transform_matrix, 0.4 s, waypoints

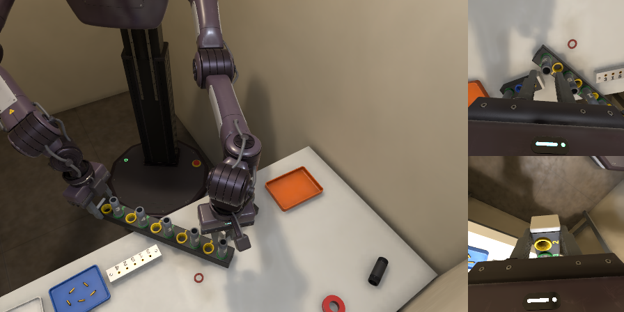R 550 -1 31, 8 23 -97, -94 34 0, 45. L 673 323 133, 0 0 -100, 25 -97 0, 30. Camera 1006 301 820, -64 5 -77, -1 100 7
right matrix: -0.331 -0.940 0.080 0.550 -0.912 0.341 0.228 -0.001 -0.242 0.003 -0.970 0.031; gripper: 0.045
left matrix: 0.969 0.245 -0.004 0.673 0.245 -0.969 -0.001 0.323 -0.004 0.000 -1.000 0.133; gripper: 0.030

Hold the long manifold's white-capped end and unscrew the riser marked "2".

right matrix: -0.332 -0.940 0.079 0.550 -0.912 0.341 0.228 -0.001 -0.241 0.004 -0.971 0.031; gripper: 0.035
left matrix: 0.938 0.347 0.001 0.675 0.347 -0.938 0.000 0.322 0.000 0.000 -1.000 0.112
